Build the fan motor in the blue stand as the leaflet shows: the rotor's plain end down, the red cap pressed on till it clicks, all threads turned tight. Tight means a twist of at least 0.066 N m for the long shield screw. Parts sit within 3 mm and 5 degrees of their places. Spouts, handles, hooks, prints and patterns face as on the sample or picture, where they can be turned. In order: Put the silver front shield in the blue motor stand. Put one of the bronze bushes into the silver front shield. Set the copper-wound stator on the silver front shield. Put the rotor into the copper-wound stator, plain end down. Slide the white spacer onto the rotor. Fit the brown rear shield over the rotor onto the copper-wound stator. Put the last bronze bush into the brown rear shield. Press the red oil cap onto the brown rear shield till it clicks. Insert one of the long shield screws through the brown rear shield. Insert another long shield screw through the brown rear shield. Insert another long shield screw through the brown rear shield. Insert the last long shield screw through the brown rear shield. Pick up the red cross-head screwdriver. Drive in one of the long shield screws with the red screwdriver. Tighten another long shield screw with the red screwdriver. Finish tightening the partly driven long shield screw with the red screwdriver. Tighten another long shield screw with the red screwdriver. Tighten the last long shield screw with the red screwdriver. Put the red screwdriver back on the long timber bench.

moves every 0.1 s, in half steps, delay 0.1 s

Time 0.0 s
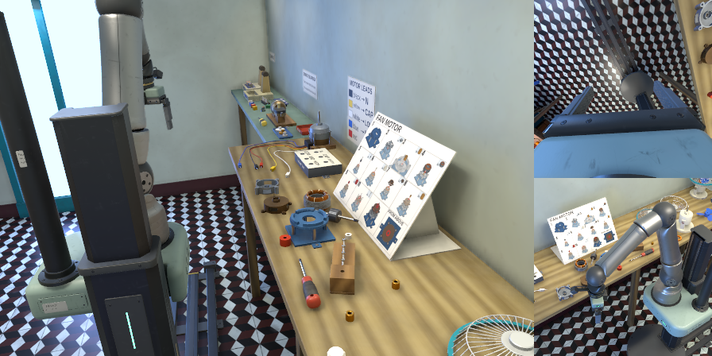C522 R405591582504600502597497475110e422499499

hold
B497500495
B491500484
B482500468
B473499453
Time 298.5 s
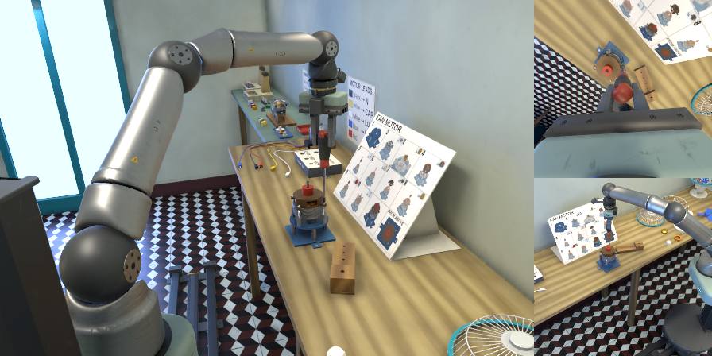C522 R531588508500600500592500460031e456529458

R498496501500402500500
R496498501500400500500
R498500499500400500500
R499498498500400500500
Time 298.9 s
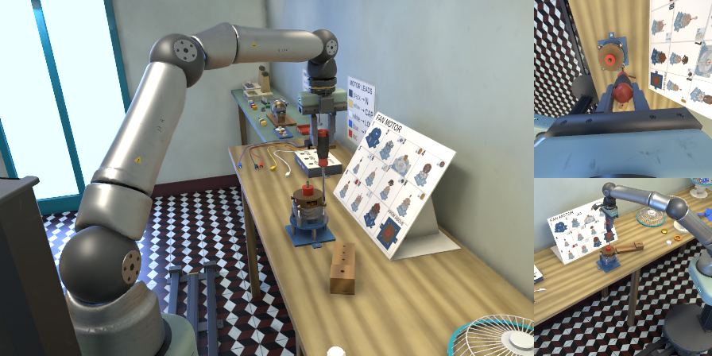C522 R530588508500600500594500534031e458526454

R498498499500400500500
R498498499500400500500
R499498498500400500500
R499500498500400500500
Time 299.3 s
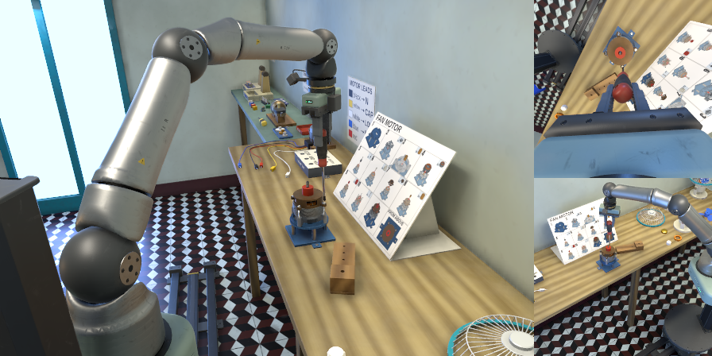C522 R530588508500600500545500590031e460523450

R501498498500400500500
R501498498500400500500
R501498498500400500500e509494490
R501498498500400500500
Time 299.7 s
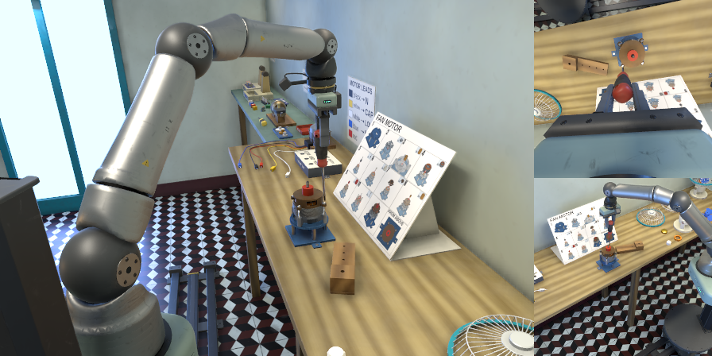C522 R530588507500600500470500595031e463521447

R500498500500400500500
R501498498500406500500
R501500498500442500500
R500500500500480500500
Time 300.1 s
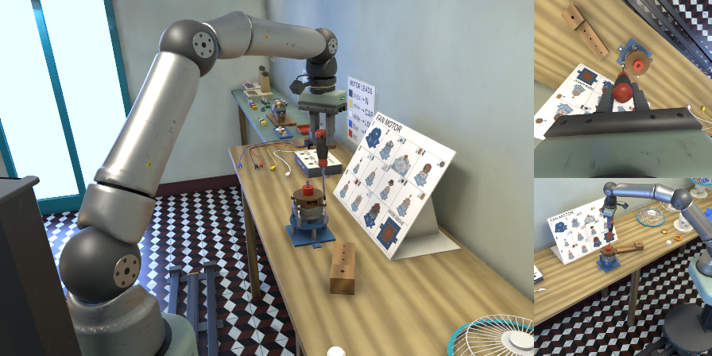C522 R530587507500600500420500560031e465520444

hold
R500500500
R499500498
R497502497
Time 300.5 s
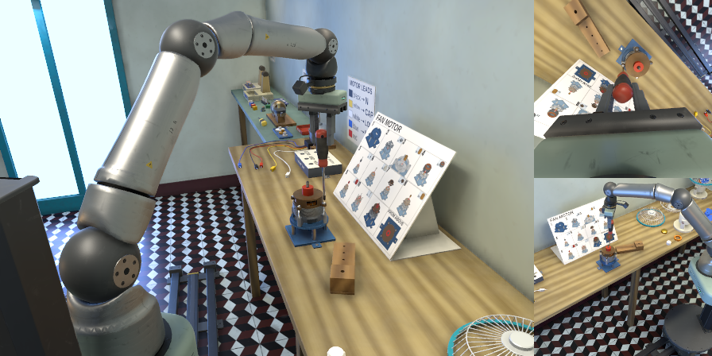C522 R530588507500600500419500558031e465520444

R495504495
R497510495500502500500
R498512499500508500500
R499510502500524500500
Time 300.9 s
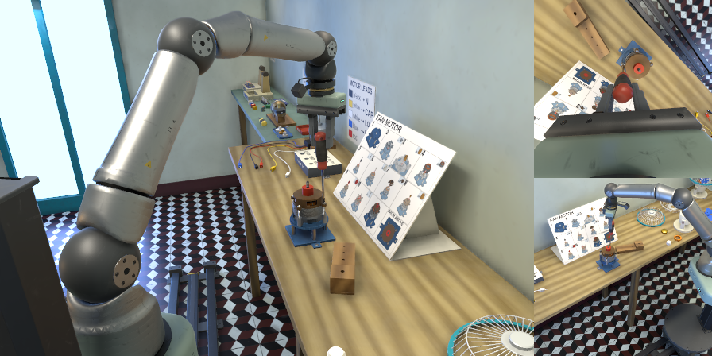C522 R529589507501600501420500561031e464520444

R498504501498542501500
R498504501498550501500
R498504501499552502500
R498504499499552502500
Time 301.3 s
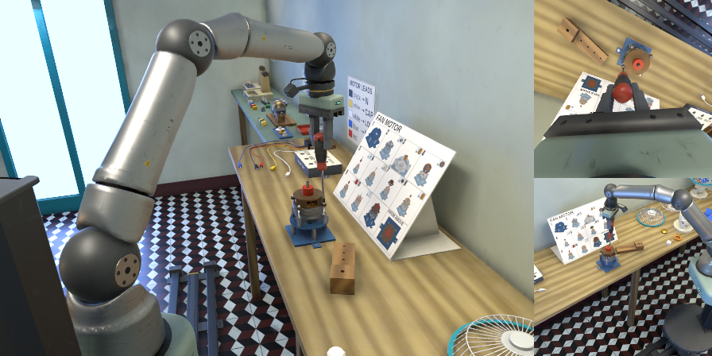C522 R529590507501600500446500584031e463520445

R499504502499552502500
R499506502499552502500
R499506502499548502500
R498506501499530502500
